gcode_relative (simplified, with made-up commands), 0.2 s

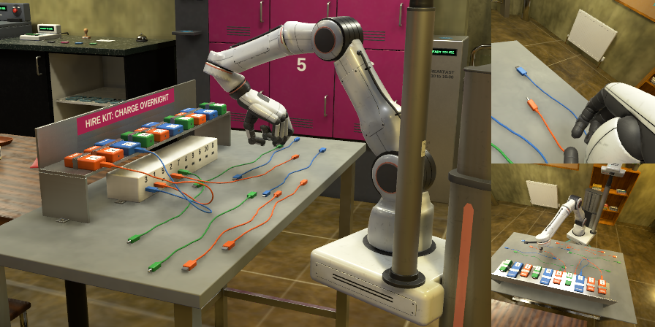R 605 -100 886, 12 -13 -98, -75 -66 0, 7, tips 24 47 154, 25 87 157, 9 62 105, -14 57 94, -30 56 84. Base. Camera -793 1290 1401, 70 -65 -28, -68 -73 0

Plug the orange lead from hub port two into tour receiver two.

G91 G1 X2.5 Y-50.8 Z-6.6 A0.0 B-0.3 C-12.7 S6.4
